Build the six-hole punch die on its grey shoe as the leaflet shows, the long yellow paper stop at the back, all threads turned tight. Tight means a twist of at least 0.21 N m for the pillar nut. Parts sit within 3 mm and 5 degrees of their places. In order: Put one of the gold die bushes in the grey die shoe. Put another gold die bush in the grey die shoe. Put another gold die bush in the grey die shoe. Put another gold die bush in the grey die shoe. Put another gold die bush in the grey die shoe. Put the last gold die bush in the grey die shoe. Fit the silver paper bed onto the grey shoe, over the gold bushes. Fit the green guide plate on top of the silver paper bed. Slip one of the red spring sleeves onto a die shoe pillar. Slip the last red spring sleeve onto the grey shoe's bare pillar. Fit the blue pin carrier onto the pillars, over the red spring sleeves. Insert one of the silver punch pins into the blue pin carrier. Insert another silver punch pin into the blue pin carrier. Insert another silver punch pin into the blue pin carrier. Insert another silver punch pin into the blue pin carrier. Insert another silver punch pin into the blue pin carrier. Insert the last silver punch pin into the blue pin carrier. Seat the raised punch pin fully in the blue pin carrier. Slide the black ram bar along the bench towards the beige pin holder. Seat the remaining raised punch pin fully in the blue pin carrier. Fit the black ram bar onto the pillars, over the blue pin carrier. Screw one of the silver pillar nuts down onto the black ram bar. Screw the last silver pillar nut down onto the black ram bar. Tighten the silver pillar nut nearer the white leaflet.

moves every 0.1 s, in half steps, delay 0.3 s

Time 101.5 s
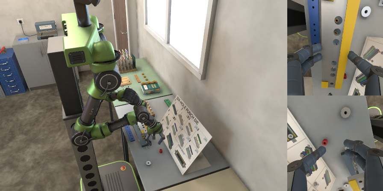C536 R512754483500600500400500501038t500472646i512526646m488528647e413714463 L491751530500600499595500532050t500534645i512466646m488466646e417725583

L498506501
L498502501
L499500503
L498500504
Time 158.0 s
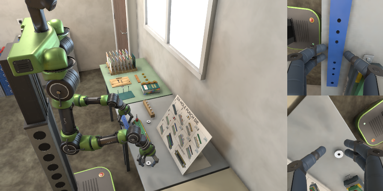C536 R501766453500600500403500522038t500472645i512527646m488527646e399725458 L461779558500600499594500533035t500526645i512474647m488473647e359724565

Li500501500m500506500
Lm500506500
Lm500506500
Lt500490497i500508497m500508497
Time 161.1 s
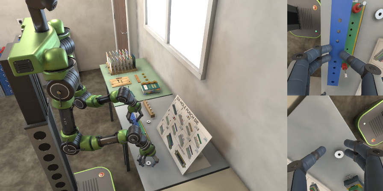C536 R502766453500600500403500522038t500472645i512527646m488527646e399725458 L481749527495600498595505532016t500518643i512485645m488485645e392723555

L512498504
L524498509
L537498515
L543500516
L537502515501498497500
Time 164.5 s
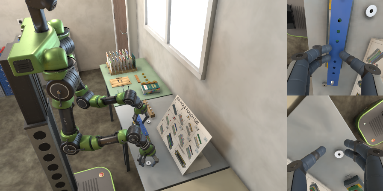C536 R502766453500600500403500522038t500472645i512527646m488527646e399725458 L491755530497600498595504532016t500517643i512484645m488484645e398722554

hold
L497500499
L498500501
hold
L501498502
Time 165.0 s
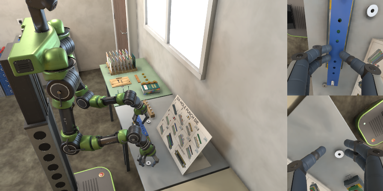C536 R502766453500600500403500522038t500472645i512527646m488527646e399725458 L490756530497600498595504532016t500517643i512484645m488484645e397722554

L501500502
L498500501
hold
L496500500
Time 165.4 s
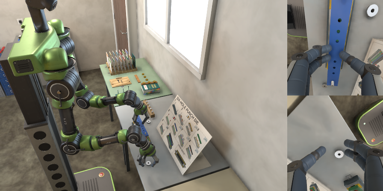C536 R502766453500600500403500522038t500472645i512527646m488527646e399725458 L491757530496600498595504532016t500517643i512484645m488484645e397722554

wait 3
L497506502
L497514502
L497522502
L498524501
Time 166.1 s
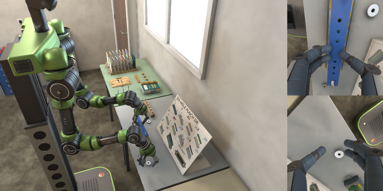C536 R502766453500600500403500522038t500472645i512527646m488527646e399725458 L490757530496600498595504532016t500517643i512484645m488484645e397722554

L498522501
L498516501
hold
hold
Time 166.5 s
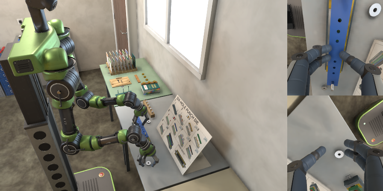C536 R502766453500600500403500522038t500472645i512527646m488527646e399725458 L490760530496600498595504532016t500517643i512484645m488484645e396722554

hold
Lm500517493
L498502501t500488495i500510496m500510496
Lt500502500i500496500m500496500
Lt500512502i500487501m500487501
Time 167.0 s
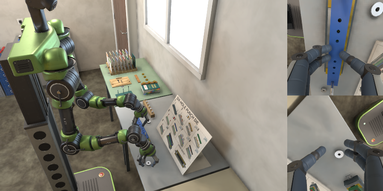C536 R502766453500600500403500522038t500472645i512527646m488527646e399725458 L490762530496600498595504532016t500517643i512484645m488484645e396722554

Lt500515502i500485501m500485501
L496498500t500517503i500484501m500484501
L498482501i500493501m500493501
L499464503t500502500i500498500m500498500
L506456517501500497500t500498500i500501500m500501500
L514458538501498497500
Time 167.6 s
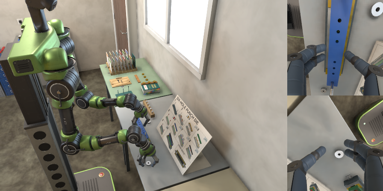C536 R502766453500600500403500522038t500472645i512527646m488527646e399725458 L490762530496600498595504532041t500530645i512471646m488471646e396722554

L528466572501496497500i500501500m500501500
L541476597502494499500
L551488619502494499500
L556498628502494499500
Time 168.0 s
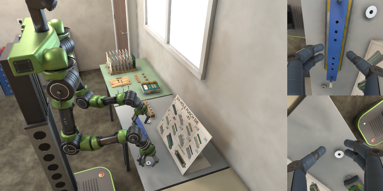C536 R502766453500600500403500522038t500472645i512527646m488527646e399725458 L491757532497600499595503532046t500532645i512469646m488469647e397722555

L557508634501492497500
L556516632502492496500
L552528625502492496500
L546538612502494496500
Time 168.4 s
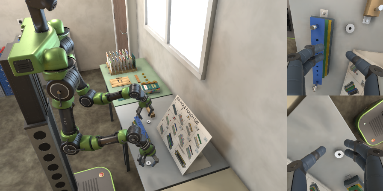C536 R502766453500600500403500522038t500472645i512527646m488527646e399725458 L499754549498600499594503535045t500531646i512470646m488470647e402721558

L536544584
L523542556501496497500
L511530529
hold
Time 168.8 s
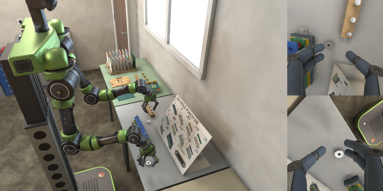C536 R502766453500600500403500522038t500472645i512527646m488527646e399725458 L509758569499600499592501539045t500531646i512470646m488470647e408719562

hold
hold
hold
hold
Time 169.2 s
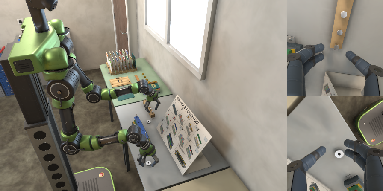C536 R502766453500600500403500522038t500472645i512527646m488527646e399725458 L512764576500600499591500540045t500531646i512470646m488470647e410718564

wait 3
L500508500t500491500i500508500m500508500
L500516500t500498500i500501500m500501500
L501522502t500495499i500503500m500504500
L499522503t500495500i500505500m500505500
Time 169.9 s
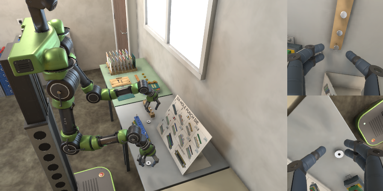C536 R502766453500600500403500522038t500472645i512527646m488527646e399725458 L512764576500600500591500541044t500531646i512470646m488470647e410718564

L498518501t500495500i500505500m500505500
L498512501t500496500i500505500m500505500
L497508499t500497500i500505500m500505500
L497502499502500499500t500497499i500502499m500502499
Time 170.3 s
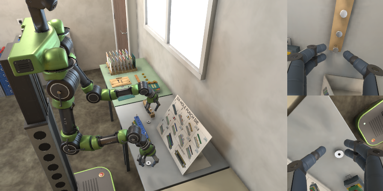C536 R502766453500600500403500522038t500472645i512527646m488527646e399725458 L512768577500600500591500541030t500523645i512476647m488476647e410718564

L497500499t500498500i500503500m500502500
Lt500498500m500502500
Lt500500501m500501501
Lt500497500i500502500m500502500
